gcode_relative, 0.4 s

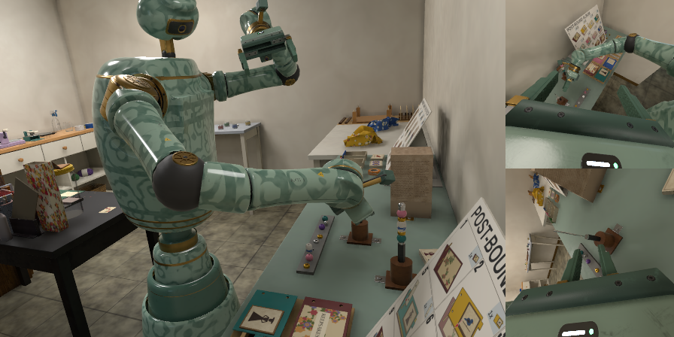R 545 -154 902, 17 81 -55, 51 -56 -66, 31. L 364 -66 1250, 26 -79 -56, -96 -22 -15, 110. Base. Camera 483 -941 1232, -21 94 -27, 98 18 -11

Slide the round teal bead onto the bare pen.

T1 G91 G1 X-21.9 Y49.6 Z-15.5 A-11.6 B-6.2 C6.0 S30.5
